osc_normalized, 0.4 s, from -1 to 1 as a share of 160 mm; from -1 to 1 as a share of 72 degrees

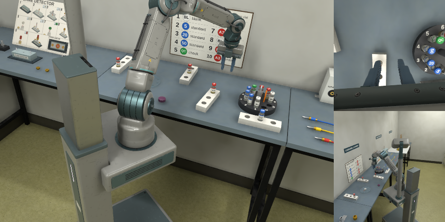R 608 84 1006, 8 6 -99, 55 -84 0, 34. Base. Camera -390 -805 1651, 49 66 -57, 82 -57 5

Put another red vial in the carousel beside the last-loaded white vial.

[-0.395, 0.590, -0.003, -0.008, 0.010, 0.029, 0.39, 0.000, 0.000, 0.000]
